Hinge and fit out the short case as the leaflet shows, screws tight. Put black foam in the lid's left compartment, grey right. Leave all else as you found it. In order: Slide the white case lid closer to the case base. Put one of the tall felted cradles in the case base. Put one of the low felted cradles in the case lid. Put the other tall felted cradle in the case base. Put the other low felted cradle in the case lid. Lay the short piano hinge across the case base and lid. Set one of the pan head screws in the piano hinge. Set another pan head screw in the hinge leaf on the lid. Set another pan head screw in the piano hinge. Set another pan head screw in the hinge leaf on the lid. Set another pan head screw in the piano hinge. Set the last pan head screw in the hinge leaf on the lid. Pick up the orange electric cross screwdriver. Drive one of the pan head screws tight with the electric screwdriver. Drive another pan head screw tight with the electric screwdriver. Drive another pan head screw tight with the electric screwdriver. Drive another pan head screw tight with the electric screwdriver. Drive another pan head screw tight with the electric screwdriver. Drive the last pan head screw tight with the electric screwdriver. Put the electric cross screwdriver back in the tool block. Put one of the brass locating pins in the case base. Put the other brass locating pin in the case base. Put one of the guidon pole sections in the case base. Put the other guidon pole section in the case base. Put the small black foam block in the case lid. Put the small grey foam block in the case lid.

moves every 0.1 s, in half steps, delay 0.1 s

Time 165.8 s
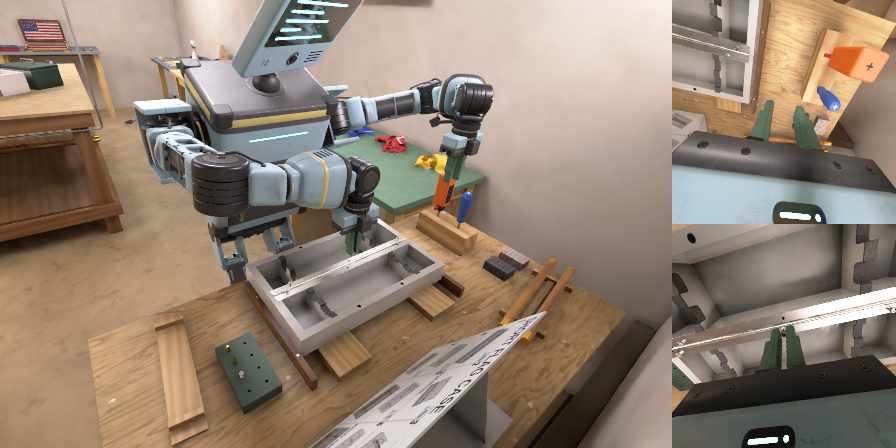C532 R519634424500600500581500559008e455568383 L588596463500600500580500560028e584556539

R496518507
R499518504
R500514500
R500510500
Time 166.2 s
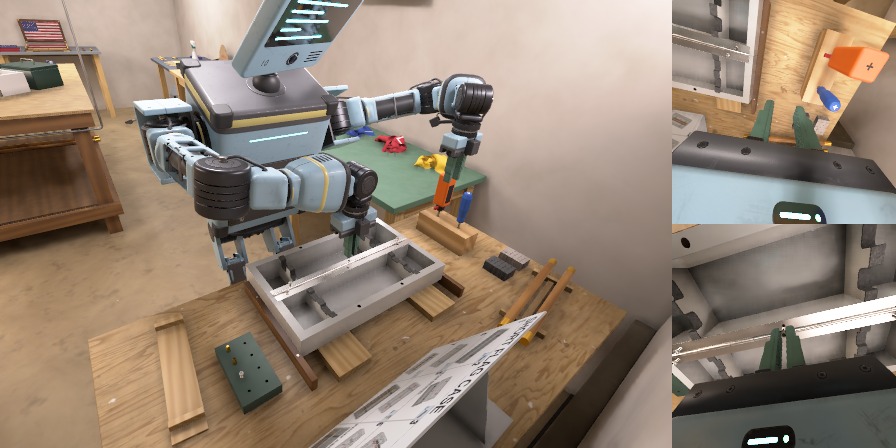C532 R519637425500600500581500559008e455570383 L588596463500600500580500560028e584556539

R500508500
R500508500
R500508500
R500508500
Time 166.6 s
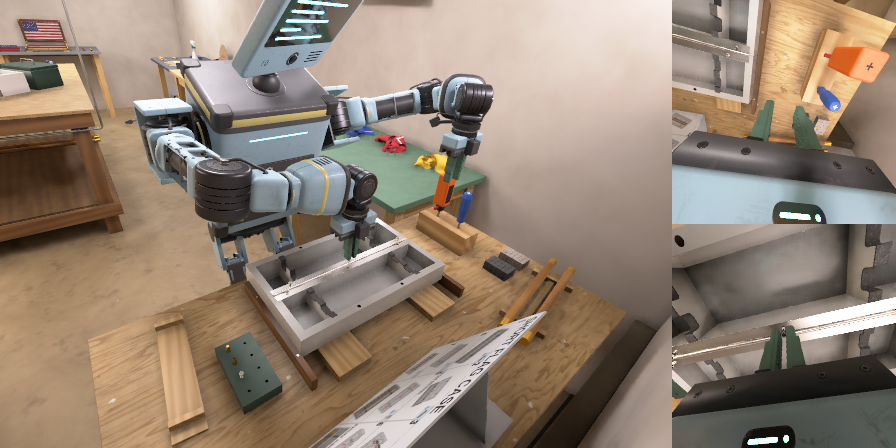C532 R519639425500600500581500559008e455571383 L588596463500600500580500560028e584556539

hold
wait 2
R500500500
R500502500500500500510
R500502500500500500509
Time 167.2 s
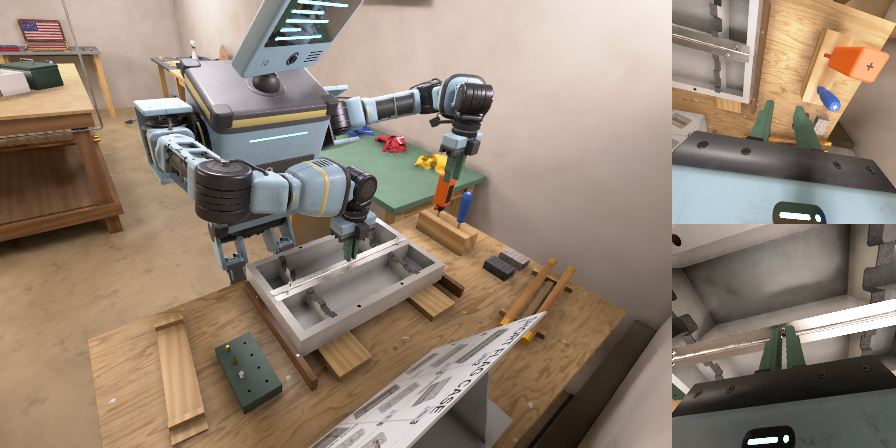C532 R519640425500600500581500559010e455571383 L588596463500600500580500560028e584556539

hold
hold
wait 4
R497478497
R493460489500500500503
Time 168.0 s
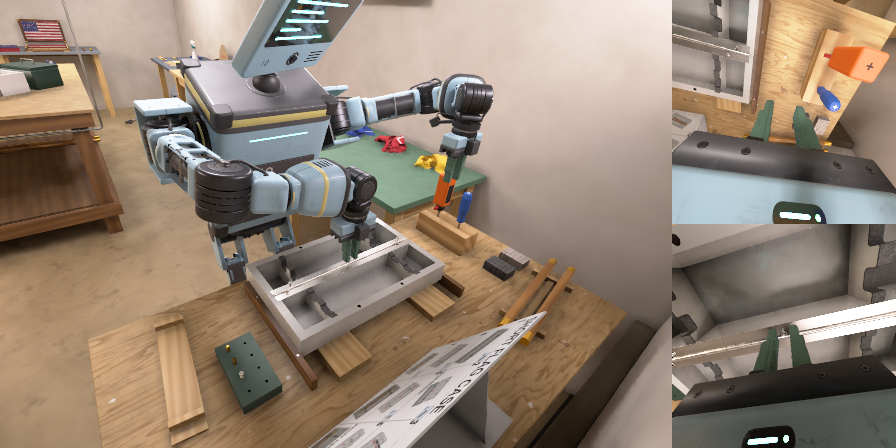C532 R519639425500600500581500559017e455570383 L588596463500600500580500560028e584556539

R479462468
R463478446
R452490428
R447502418500500500504
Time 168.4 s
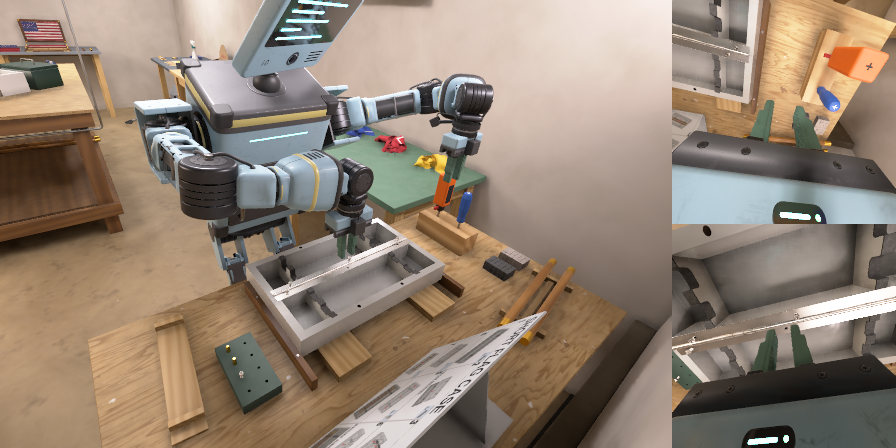C532 R513632417500600500581500559020e445567376 L588596463500600500580500560028e584556539

R443506415e420496460
R441508416e422496467
R443506417
R443508415500500500505
